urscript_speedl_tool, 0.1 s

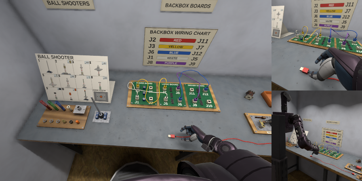R 243 650 192, -62 79 4, 7 1 100, 17, tips 13 19 105, 13 60 105, 6 36 63, -8 34 55, -18 32 50. Base. Camera 1525, 0 81 59, 100 0 0

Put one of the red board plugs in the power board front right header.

speedl(in_tool([0.021, 0.010, 0.084, 0.00, 0.00, 0.00]), a=5)
rq_move(202)
set_thumb([0.000, 0.000, 0.000])
set_index([0.000, 0.000, 0.000])
set_middle([0.000, 0.000, 0.000])
set_ring([0.000, 0.000, 0.000])
set_little([0.000, 0.000, 0.000])
set_base([0.000, 0.000, 0.00])
